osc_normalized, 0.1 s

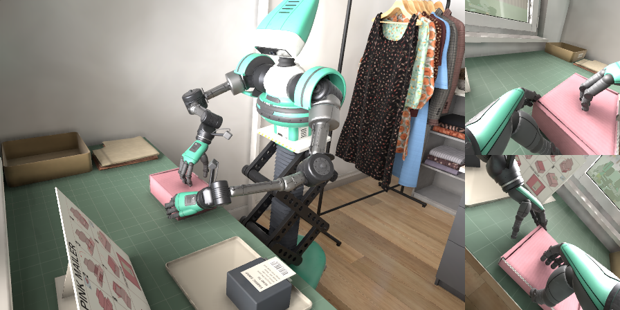R 471 54 852, -12 -4 -99, 96 23 -12, 59, tips 15 12 125, 21 87 125, 4 85 125, -13 83 122, -28 85 109. L 559 145 811, -31 -63 -71, -90 45 0, 96, tips 15 10 123, 21 -100 126, 4 -104 125, -13 -105 122, -28 -103 103. Base. Camera 991 1095 1440, -50 -77 -39, -85 53 3

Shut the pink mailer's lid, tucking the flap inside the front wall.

[0.000, 0.000, 0.000, 0.000, 0.000, 0.000, -0.39, 0.000, 0.000, 0.000, 0.000, 0.000, 0.000, 0.000, 0.000, 0.000, 0.000, 0.000, 0.000, 0.000, 0.000, 0.000, 0.000, 0.000, 0.000, 0.000, 0.000, 0.000, -1.00, 0.000, 0.000, 0.000, 0.000, 0.000, 0.000, 0.000, 0.000, 0.000, 0.000, 0.000, 0.000, 0.000, 0.000, 0.000, 0.000, 0.000, 0.000]
